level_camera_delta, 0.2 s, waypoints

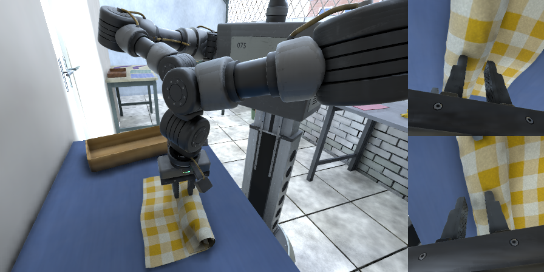R -37 365 496, 7 97 -23, -95 0 -30, 25. L -47 366 404, -7 97 24, -95 1 -30, 25. Base. Camera 439, 1 45 89, 100 -2 0

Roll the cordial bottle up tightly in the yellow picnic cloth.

R477504493500500500501 L481497494500500500499 B500500500
